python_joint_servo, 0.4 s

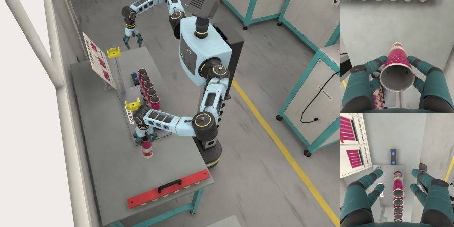R joints 70 107 -73 129 -87 85 22, 313 -417 1071, 0 0 -100, -100 0 0, 59, tips 19 -38 131, 19 38 131, -19 38 131, -19 -38 131. L joints 94 58 -111 109 -95 73 52, 446 246 978, 1 1 -100, 100 1 1, 39, tips 19 27 130, 19 -28 131, -19 -27 131, -19 27 131. Torso joints 802. Base. Camera 550 875 2079, -21 -55 -81, -93 36 0
right.servo_j([1.221, 1.873, -1.266, 2.253, -1.513, 1.484, 0.391])
right.gripper.move(0.059)
right.move_thumb(0.019, -0.038, 0.131)
right.move_index(0.019, 0.038, 0.131)
right.move_middle(-0.019, 0.038, 0.131)
right.move_ring(-0.019, -0.038, 0.131)
left.servo_j([1.633, 1.009, -1.929, 1.902, -1.655, 1.268, 0.908])
left.gripper.move(0.039)
left.move_thumb(0.019, 0.027, 0.130)
left.move_index(0.019, -0.028, 0.131)
left.move_middle(-0.019, -0.027, 0.131)
left.move_ring(-0.019, 0.027, 0.131)
torso.move(0.802)
base.move(0.000, 0.000, 0.000)

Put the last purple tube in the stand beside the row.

right.servo_j([1.222, 1.872, -1.263, 2.252, -1.512, 1.488, 0.391])
right.gripper.move(0.060)
left.servo_j([1.628, 0.955, -1.946, 2.220, -1.748, 1.291, 1.288])
left.gripper.move(0.024)
left.move_thumb(0.019, 0.014, 0.127)
left.move_index(0.019, -0.006, 0.124)
left.move_middle(-0.019, -0.007, 0.125)
left.move_ring(-0.019, 0.006, 0.124)
torso.move(0.801)
